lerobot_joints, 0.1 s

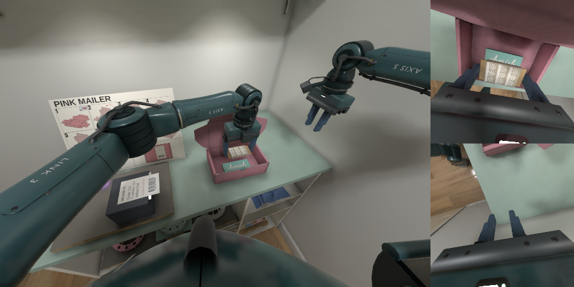R joints 115 57 -113 85 -77 90 -77, 499 -374 201, 0 0 -100, 98 19 0, 30. L joints 86 -11 -88 56 -95 91 -102, 485 -118 107, 1 1 -100, 19 -98 -1, 91. Torso joints 359. Base. Camera 112 -6 492, 73 -5 -68, -7 -100 0
{"right_j1.pos": 115.4, "right_j2.pos": 57.5, "right_j3.pos": -113.1, "right_j4.pos": 84.8, "right_j5.pos": -76.6, "right_j6.pos": 90.0, "right_j7.pos": -76.6, "right_grip.pos": 27, "left_j1.pos": 86.2, "left_j2.pos": -11.4, "left_j3.pos": -87.8, "left_j4.pos": 55.9, "left_j5.pos": -95.3, "left_j6.pos": 90.9, "left_j7.pos": -101.9, "left_grip.pos": 83, "t1.pos": 358.7, "forward.pos": 0.0, "left.pos": 0.0, "turn_left.pos": 0.0}

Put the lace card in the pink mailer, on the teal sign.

{"right_j1.pos": 115.4, "right_j2.pos": 57.5, "right_j3.pos": -113.1, "right_j4.pos": 84.7, "right_j5.pos": -76.6, "right_j6.pos": 90.0, "right_j7.pos": -76.6, "right_grip.pos": 27, "left_j1.pos": 85.5, "left_j2.pos": -11.3, "left_j3.pos": -88.2, "left_j4.pos": 55.9, "left_j5.pos": -95.7, "left_j6.pos": 90.1, "left_j7.pos": -102.0, "left_grip.pos": 80, "t1.pos": 358.5, "forward.pos": -0.1, "left.pos": -0.1, "turn_left.pos": 0.0}
